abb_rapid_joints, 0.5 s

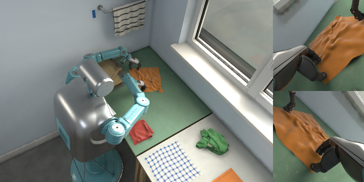R joints 83 -15 -93 62 37 -86 96, 542 122 815, 0 1 -100, 97 -25 0, 41, tips 15 18 124, 21 74 125, 4 74 125. L joints 73 43 -62 58 86 -53 -30, 659 338 815, 0 0 -100, -84 55 0, 41, tips 15 -18 124, 21 -74 125, 4 -74 125. Torso joints 239. Base. Camera -193 -743 2218, 40 48 -78, 80 -60 3
T_ROB_R: MoveAbsJ [83.0,-15.4,-93.0,61.8,37.1,-86.3,96.3], vmax, fine, tool0;
T_ROB_R: g_MoveTo 41.3;
T_ROB_R: Set_thumb [14.7,17.7,124.3];
T_ROB_R: Set_index [20.8,73.7,125.2];
T_ROB_R: Set_middle [3.8,74.3,124.8];
T_ROB_L: MoveAbsJ [73.0,43.5,-61.8,57.6,86.5,-52.7,-29.6], vmax, fine, tool0;
T_ROB_L: g_MoveTo 40.9;
T_ROB_L: Set_thumb [14.9,-17.9,124.4];
T_ROB_L: Set_index [21.4,-73.6,125.4];
T_ROB_L: Set_middle [4.1,-74.0,124.9];
Set_torso [238.8];
Set_base [0.0,0.0,0.0];

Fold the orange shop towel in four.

T_ROB_R: MoveAbsJ [82.8,-15.4,-93.2,61.5,37.0,-86.1,96.3], vmax, fine, tool0;
T_ROB_R: g_MoveTo 27.7;
T_ROB_R: Set_thumb [14.6,24.1,124.3];
T_ROB_R: Set_index [20.8,66.2,125.2];
T_ROB_R: Set_middle [3.9,66.4,124.8];
T_ROB_L: MoveAbsJ [72.9,43.3,-61.8,57.2,86.6,-52.6,-29.9], vmax, fine, tool0;
T_ROB_L: g_MoveTo 26.0;
T_ROB_L: Set_thumb [14.8,-25.1,124.5];
T_ROB_L: Set_index [21.4,-64.3,125.5];
T_ROB_L: Set_middle [4.2,-66.2,124.9];
Set_base [-0.1,-0.1,0.0];
